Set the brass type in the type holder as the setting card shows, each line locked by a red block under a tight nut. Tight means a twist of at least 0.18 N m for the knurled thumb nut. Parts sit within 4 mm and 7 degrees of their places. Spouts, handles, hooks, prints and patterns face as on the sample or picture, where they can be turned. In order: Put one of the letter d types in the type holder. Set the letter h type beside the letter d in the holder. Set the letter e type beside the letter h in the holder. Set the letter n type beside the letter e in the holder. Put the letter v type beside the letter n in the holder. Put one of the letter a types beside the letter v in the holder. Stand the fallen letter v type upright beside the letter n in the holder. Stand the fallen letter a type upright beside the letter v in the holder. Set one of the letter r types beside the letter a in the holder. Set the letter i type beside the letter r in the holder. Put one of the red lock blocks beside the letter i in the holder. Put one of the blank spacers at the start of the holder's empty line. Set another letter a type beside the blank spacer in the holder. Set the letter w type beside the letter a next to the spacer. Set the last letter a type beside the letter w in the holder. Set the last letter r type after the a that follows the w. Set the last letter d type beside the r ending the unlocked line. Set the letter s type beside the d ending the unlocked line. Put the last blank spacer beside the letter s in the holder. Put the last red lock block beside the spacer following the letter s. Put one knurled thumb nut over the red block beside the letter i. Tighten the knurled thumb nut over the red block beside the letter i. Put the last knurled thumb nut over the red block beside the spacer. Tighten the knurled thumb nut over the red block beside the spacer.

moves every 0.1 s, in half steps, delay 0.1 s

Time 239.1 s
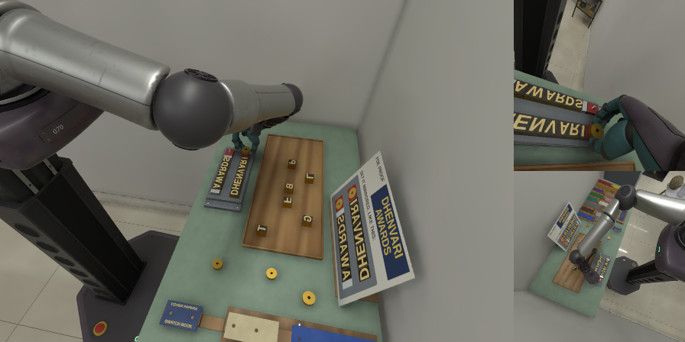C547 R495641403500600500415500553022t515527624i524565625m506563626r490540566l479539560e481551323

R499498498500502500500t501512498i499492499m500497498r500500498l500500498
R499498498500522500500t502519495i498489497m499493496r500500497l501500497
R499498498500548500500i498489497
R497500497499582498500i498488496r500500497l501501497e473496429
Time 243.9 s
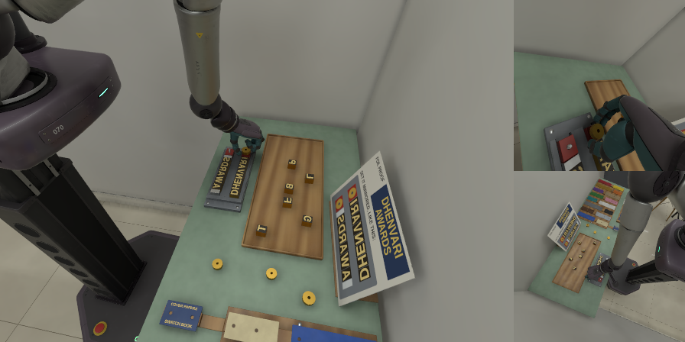C547 R495642404499600499577502564032t515523625i523570626m506570625r490541566l479539559e482505359

R497498497504366499500
R505498491502372499500e483638244
R513498487500378497500e466676270
R518494488502386496500t499505500i500494500m500496501
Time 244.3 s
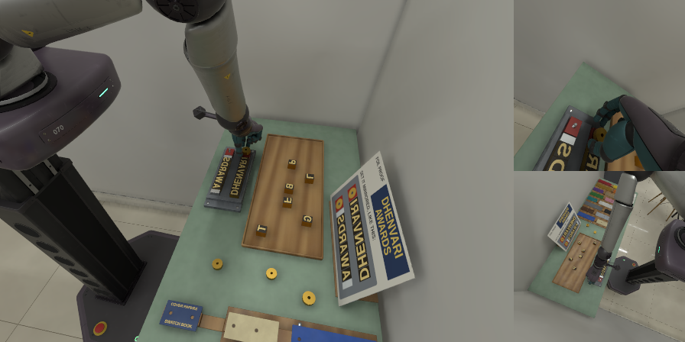C547 R493642404499600498512502599031t516524624i523570626m506570625r490541566l479539559e482522322

R515494490504398499500
R509494495506420501500t499505500i500494500m500495500
R502496499504450502500t500500499i500493500m500494500
Rt500499500i500498500m500494500
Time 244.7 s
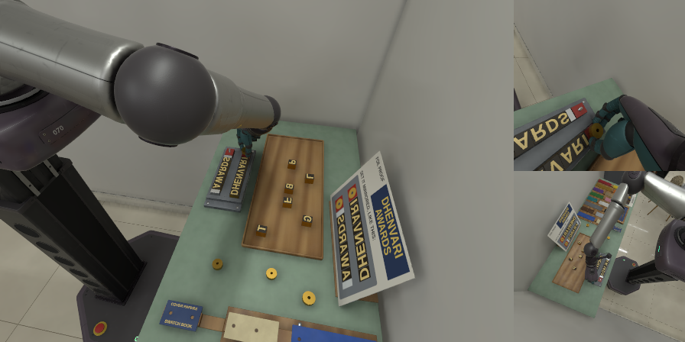C547 R496641403500600500464500593022t515528625i524564626m506565625r490541566l479539559e478541311

Rm500495500
Rt500505499i500496499m500499499
Rt501514497i499492498m500496498r500500498l500500498
R500498497500504500500t501518495i499490497m500494497r500500497l501500497
R499498498500524500500m500493497
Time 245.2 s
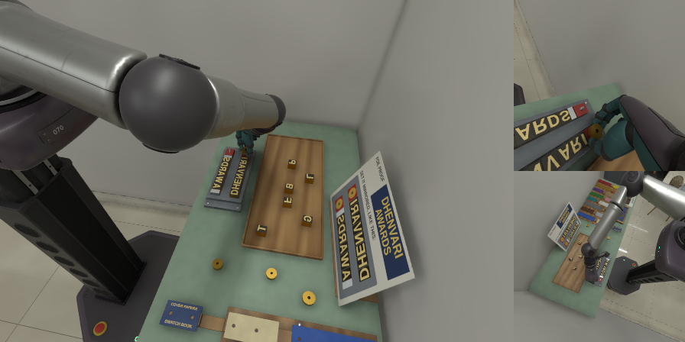C547 R495641403500600500460500592020t516528624i524562626m506563626r490541565l479539559e478542312

R499498498500552500500t501517495i498489497m500492497r500500497l501501497
R499500498499582498500t501517495r500500497
R497500500499602498500t501518495l500500498
R494500502500614500500m499491496r500500497l500500498
